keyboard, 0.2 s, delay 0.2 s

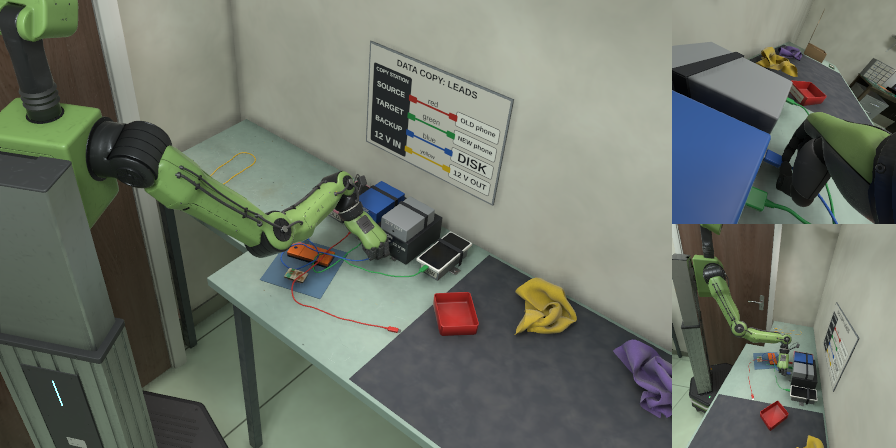R 115 1287 1394, 11 99 12, 68 1 -74, 0, tips 16 38 106, 19 51 108, 7 45 65, -10 43 57. Base. Camera 1305, 1 65 76, 100 -1 0

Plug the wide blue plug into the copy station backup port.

> a4 s5 thumb 0 -6 5 index -1 5 5 middle 0 0 -2 ring 0 0 -1
